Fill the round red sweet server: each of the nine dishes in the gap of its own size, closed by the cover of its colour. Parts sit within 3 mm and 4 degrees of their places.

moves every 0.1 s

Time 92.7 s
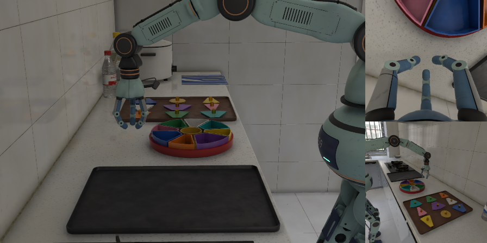C518 R460609583500600500500500400029t500477647i520511646m480511646e538514564

B501475500
R500500502 B501474500
B500472500
B500470500
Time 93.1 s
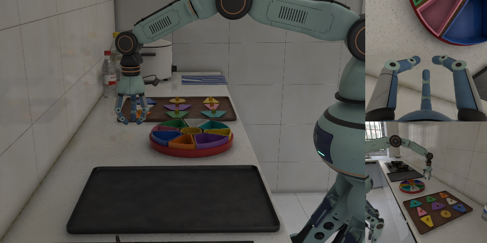C518 R459609595500600500500500400029t500477647i520511646m480511646e538514575

B500468500
B500467500
B500466499
B500464499
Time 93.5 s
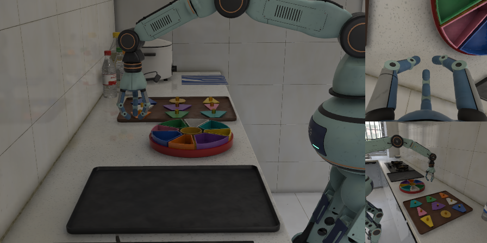C518 R459609609500600500500500400029t500477647i520511646m480511646e538514590

B500464500
B500463500
B500462500
B500461500
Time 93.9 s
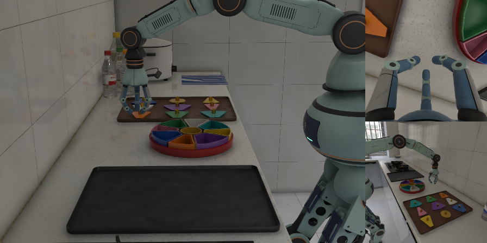C518 R459609626500600500500500400029t500477647i520511646m480511646e538514606

B501460500
B501459500
B500460500
B500460500
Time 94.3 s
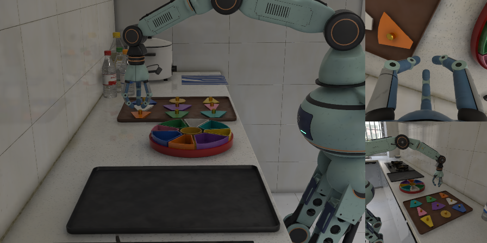C518 R459609643500600500500500400029t500477647i520511646m480511646e538514623

B500459500
B500460500
B500460500
B500462500
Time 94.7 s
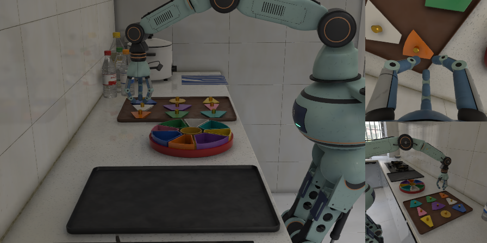C518 R459609661500600500500500400029t500477647i520511646m480511646e538514641

B500462500
B500462500
B500463500
B501464500
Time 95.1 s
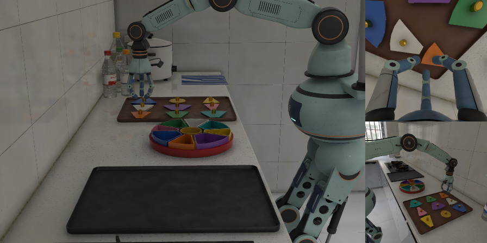C518 R459609677500600500500500400029t500477647i520511646m480511646e538514657

B501466500
B500468500
B500469500
B500470499
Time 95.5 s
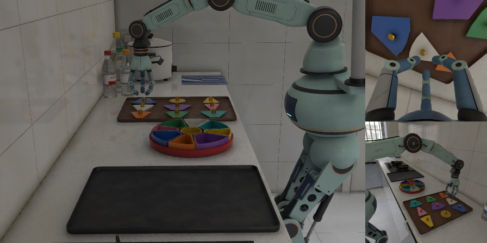C518 R459609692500600500500500400029t500477647i520511646m480511646e538514672

B500472499
B500474500
B500476500
B500478500
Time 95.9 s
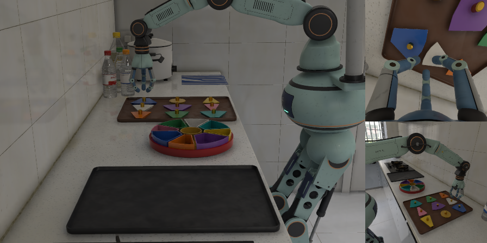C518 R459609703500600500500500400029t500477647i520511646m480511646e538514683

B500480500
B500482500
B500484500
B500487500
